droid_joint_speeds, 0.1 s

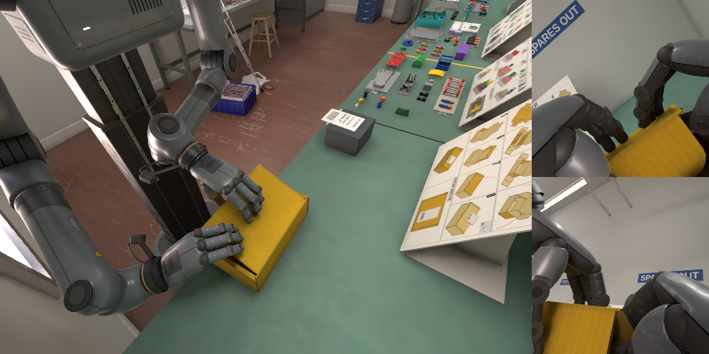R joints -14 12 4 89 122 -68 -90, 439 -123 910, 35 85 -39, 46 21 86, 2, tips 16 34 123, 24 52 122, 6 52 126, -13 51 121. L joints 1 9 -69 93 -58 -74 87, 409 -72 905, 41 3 -91, -91 -9 -42, 55, tips 16 -10 123, 27 -80 125, 6 -81 125, -15 -79 121. Torso joints 788. Base. Camera 664 -266 1347, -45 51 -73, 80 60 -6

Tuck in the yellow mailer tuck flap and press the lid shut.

[0.00, 0.01, -0.01, 0.00, 0.01, 0.01, -0.01, 1.00, 0.000, 0.000, 0.000, 0.000, 0.000, 0.000, 0.000, 0.000, 0.000, 0.000, 0.000, 0.000, 0.00, 0.00, 0.00, 0.00, 0.00, 0.00, 0.00, 0.60, 0.000, 0.000, 0.000, 0.000, 0.000, 0.000, 0.000, 0.011, 0.001, 0.000, 0.000, 0.000, 0.000, 0.000, 0.000, 0.00]
